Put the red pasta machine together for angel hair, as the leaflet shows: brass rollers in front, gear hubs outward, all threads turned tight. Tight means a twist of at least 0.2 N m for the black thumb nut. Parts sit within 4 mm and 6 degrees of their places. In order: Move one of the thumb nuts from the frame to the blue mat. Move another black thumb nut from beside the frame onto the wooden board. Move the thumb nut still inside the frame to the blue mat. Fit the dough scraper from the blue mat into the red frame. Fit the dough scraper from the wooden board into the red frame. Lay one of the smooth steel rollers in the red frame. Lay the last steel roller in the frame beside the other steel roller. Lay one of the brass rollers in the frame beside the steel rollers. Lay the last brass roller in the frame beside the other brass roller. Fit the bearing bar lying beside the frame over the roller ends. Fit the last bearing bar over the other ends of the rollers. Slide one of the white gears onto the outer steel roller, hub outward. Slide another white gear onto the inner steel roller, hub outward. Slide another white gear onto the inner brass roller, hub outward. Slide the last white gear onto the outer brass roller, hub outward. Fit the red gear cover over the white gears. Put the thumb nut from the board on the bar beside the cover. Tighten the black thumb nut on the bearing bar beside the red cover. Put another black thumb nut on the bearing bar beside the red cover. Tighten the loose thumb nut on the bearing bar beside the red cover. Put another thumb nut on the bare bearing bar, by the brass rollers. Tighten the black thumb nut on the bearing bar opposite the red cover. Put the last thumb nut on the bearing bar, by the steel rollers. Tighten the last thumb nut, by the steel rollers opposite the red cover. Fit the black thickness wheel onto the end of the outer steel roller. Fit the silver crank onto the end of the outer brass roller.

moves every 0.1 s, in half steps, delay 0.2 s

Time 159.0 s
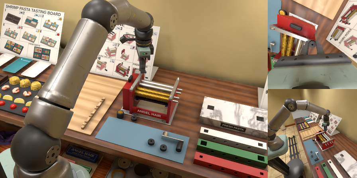C536 R509659504500600500499500600025e474568427

R500500500500616500500
R500500500500616500500
R500500500500616500500
R500500500500616500500
R499500499500616500500
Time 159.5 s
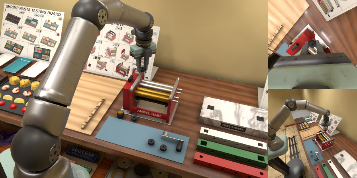C536 R509659504500600500590500544025e466568431

R499500499500616500500
R499500499500616500500e469510518
R499500499500618500500
R499500499500618500500
R499500499500616500500
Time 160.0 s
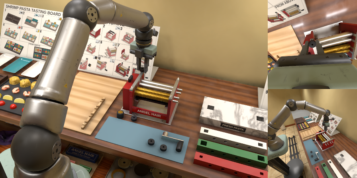C536 R509659504500600500579500439025e459570435

R497500500500616500500
R497500500500616500500
R497500500500616500500
R497500500500616500500e474520516
R497500500500616500500
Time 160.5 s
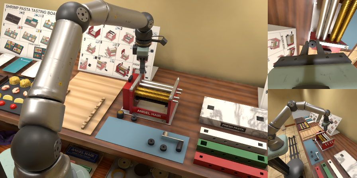C536 R509659504500600500479500402025e453574438

R497500500500616500500
R499500501501618501500
R499498501501618501500
R499498501500608500500
R499498501500566500500e488514510
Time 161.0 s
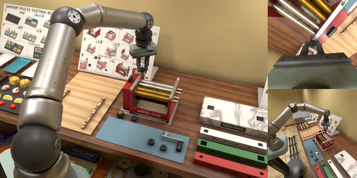C536 R509659504500600500403500477025e447579442

R499498501500522500500
hold
hold
R499498501501450501510
R499498501501400501500
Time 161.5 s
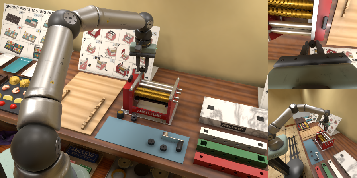C536 R509659504500600500402500518025e444581444

R500500500500382500500
R501500499500382500500
R501500499500384500500e518486490
R500500500500384500500
R499500501500382500500
